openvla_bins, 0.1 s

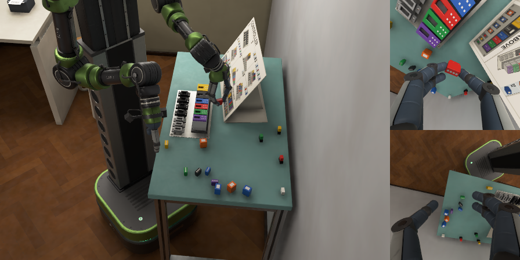R -135 31 1385, -1 68 73, -24 -71 66, 64, tips 0 -41 145, 12 40 146, -12 40 146. L 105 -123 1685, 8 86 51, 81 -36 47, 20, tips 0 14 147, 12 -22 147, -12 -25 146. Base. Camera 1303, 1 -68 -73

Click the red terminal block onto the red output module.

128 128 128 128 128 128 129 128 128 128 128 128 128 128 128 128 114 125 137 128 139 140 9 128 128 128 128 128 128 128 128 128 128 128 128
